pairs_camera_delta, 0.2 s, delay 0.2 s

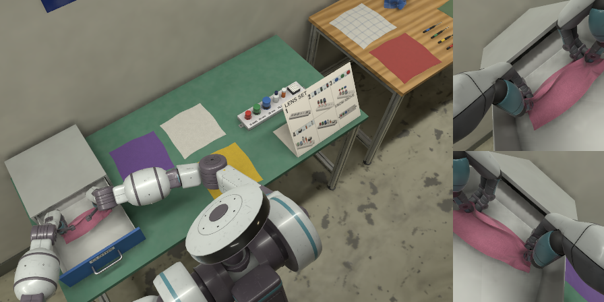R -561 249 1878, 5 53 85, -70 -59 41, 0, tips 21 50 151, 29 67 154, 6 66 153. L -713 342 1828, 5 53 85, 44 75 -49, 0, tips 21 -51 151, 29 -68 154, 5 -65 152. Base. Camera 1742, -5 -53 -85

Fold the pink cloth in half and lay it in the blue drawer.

R: position x=+0 y=+0 z=+0 grip=+38 thumb thumb_x=+0 thumb_y=-24 thumb_z=+2 index index_x=+0 index_y=+20 index_z=+1 middle middle_x=+0 middle_y=+23 middle_z=+1 | L: position x=+0 y=+0 z=+0 grip=+37 thumb thumb_x=+0 thumb_y=+25 thumb_z=+2 index index_x=+0 index_y=-19 index_z=+1 middle middle_x=+0 middle_y=-20 middle_z=+2 | base forward=+0 left=+0 turn_left=+0.0
